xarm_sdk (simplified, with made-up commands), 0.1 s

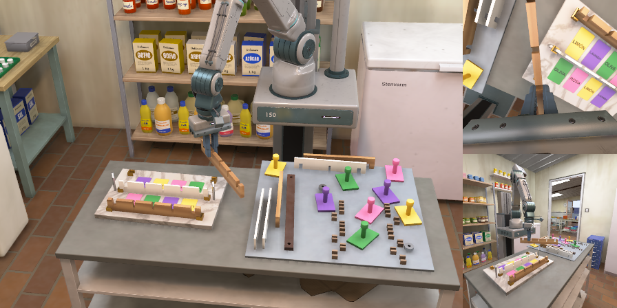R 472 -216 135, -1 0 -100, 55 -83 0, 10. Base. Camera 1835 69 1009, -83 -14 -54, -14 99 -3
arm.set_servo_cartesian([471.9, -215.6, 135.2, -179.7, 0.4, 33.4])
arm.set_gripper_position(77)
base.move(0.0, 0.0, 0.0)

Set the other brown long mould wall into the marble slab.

arm.set_servo_cartesian([464.3, -276.0, 135.1, -179.7, 0.4, 53.4])
arm.set_gripper_position(0)
base.move(-0.1, 0.0, 0.0)
